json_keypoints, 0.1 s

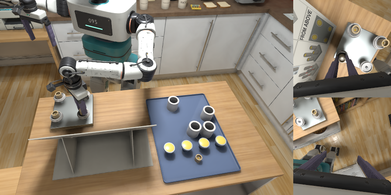R 259 -259 232, 0 0 -100, 0 -100 0, 128. L 500 108 96, 0 0 -100, -46 -89 0, 28. Base. Camera 928 560 837, -63 -20 -75, -35 93 5
{"right": {"points": [259.0, -259.4, 352.0, 259.0, -185.3, 232.1, 259.0, -333.3, 232.0]}, "left": {"points": [499.6, 107.5, 215.8, 488.9, 86.3, 95.8, 511.0, 129.1, 95.9]}, "base": [0.0, 0.0, 0.000]}

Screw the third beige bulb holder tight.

{"right": {"points": [259.4, -259.3, 352.1, 259.3, -185.2, 232.2, 259.3, -333.2, 232.1]}, "left": {"points": [499.9, 107.3, 214.0, 483.8, 96.1, 94.0, 516.1, 119.2, 94.1]}}
